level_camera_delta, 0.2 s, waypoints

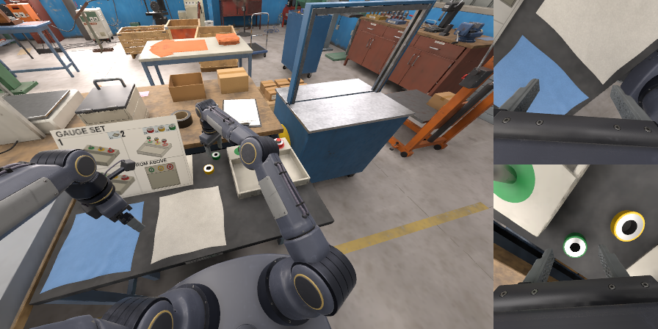R -156 576 587, 0 100 0, -53 0 -85, 68. L -351 472 206, 0 100 0, 81 0 -58, 110. Base. Camera 1426, 0 76 65, 100 0 0

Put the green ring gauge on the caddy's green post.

R500513500 L500500500 B500500500
